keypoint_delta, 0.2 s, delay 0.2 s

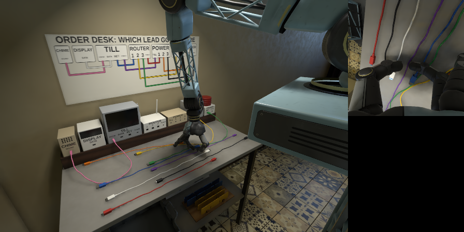R 111 538 749, 6 99 -13, -77 13 62, 13, tips 0 -20 158, 30 125 157, 0 17 160, -30 127 155. Base. Camera 1366, -1 40 92, 100 2 0

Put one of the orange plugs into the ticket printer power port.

R518500470506499493499501499t500500499i500500500m500499500r500506492 B500500500
